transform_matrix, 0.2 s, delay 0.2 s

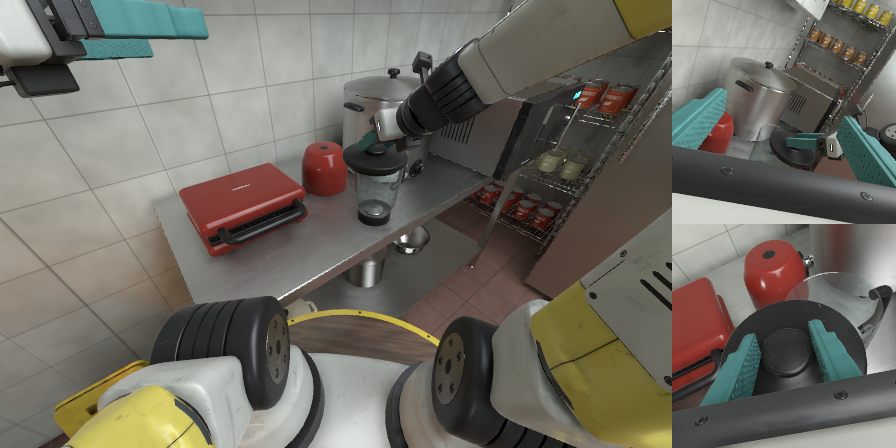R 522 -6 283, 71 37 -60, 47 -88 0, 50. L 280 247 490, 90 -43 -7, -41 -89 19, 110. Camera -54 11 513, 77 10 -63, 12 -99 0
right matrix: 0.529 0.468 0.708 0.522 0.280 -0.884 0.375 -0.006 0.801 0.000 -0.599 0.283; gripper: 0.050
left matrix: 0.146 -0.414 0.898 0.280 0.145 -0.889 -0.434 0.247 0.979 0.194 -0.070 0.490; gripper: 0.110

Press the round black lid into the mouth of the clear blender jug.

right matrix: 0.528 0.467 0.709 0.597 0.279 -0.884 0.375 -0.017 0.802 0.000 -0.597 0.278; gripper: 0.040
left matrix: 0.146 -0.414 0.898 0.281 0.145 -0.889 -0.434 0.247 0.979 0.193 -0.070 0.490
